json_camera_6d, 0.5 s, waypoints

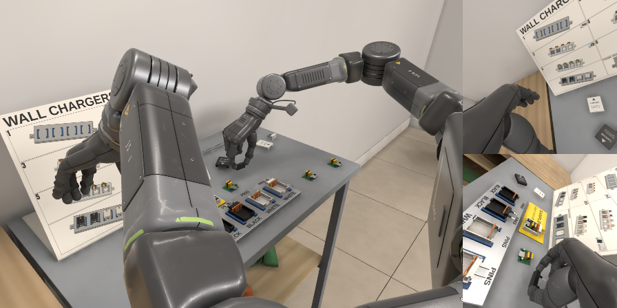R 24 25 949, -4 88 48, -81 26 -53, 15, tips 15 25 124, 15 66 125, 7 44 68, -9 40 60, -21 39 54. L -183 69 522, -3 88 48, 91 22 -36, 96, tips 15 12 123, 21 -106 124, 4 -106 125, -13 -107 122, -28 -104 102. Base. Camera 525, 3 -88 -48
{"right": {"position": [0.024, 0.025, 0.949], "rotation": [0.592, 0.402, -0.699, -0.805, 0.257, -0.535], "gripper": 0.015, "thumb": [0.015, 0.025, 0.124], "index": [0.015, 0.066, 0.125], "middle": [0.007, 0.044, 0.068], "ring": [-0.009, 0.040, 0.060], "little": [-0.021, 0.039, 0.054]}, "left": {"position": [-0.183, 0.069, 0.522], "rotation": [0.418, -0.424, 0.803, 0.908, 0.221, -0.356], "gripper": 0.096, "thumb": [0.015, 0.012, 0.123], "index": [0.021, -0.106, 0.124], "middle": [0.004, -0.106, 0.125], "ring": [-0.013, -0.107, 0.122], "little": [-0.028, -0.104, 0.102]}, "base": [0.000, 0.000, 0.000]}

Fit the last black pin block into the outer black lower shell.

{"right": {"position": [-0.018, 0.069, 0.811], "rotation": [0.704, 0.359, -0.613, -0.705, 0.255, -0.661], "gripper": 0.000, "thumb": [0.016, 0.031, 0.123], "index": [0.016, 0.059, 0.124], "middle": [0.007, 0.045, 0.064], "ring": [-0.010, 0.041, 0.058], "little": [-0.021, 0.040, 0.053]}, "left": {"position": [-0.184, 0.070, 0.521], "rotation": [0.418, -0.424, 0.803, 0.908, 0.221, -0.356], "gripper": 0.096, "thumb": [0.015, 0.012, 0.123], "index": [0.021, -0.106, 0.124], "middle": [0.004, -0.106, 0.125], "ring": [-0.013, -0.107, 0.122], "little": [-0.028, -0.104, 0.102]}, "base": [0.000, 0.000, 0.000]}
